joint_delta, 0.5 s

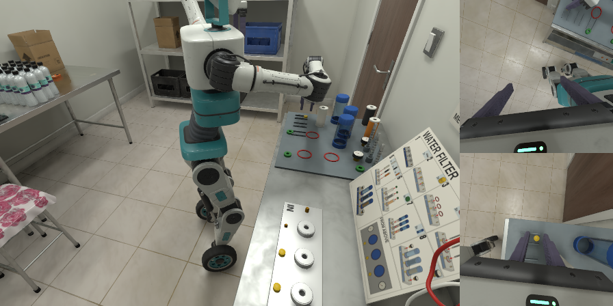R joints 77 8 -85 75 -106 73 8, 528 71 68, 15 26 -95, 86 -52 -1, 36. L joints 22 126 21 127 -35 99 -138, 223 298 377, 0 0 -100, 0 -100 0, 128. Torso joints 386. Base. Camera -80 -976 633, 15 79 -59, 98 -20 -3

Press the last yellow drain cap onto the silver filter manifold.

R477497488478487474486500 B500500500
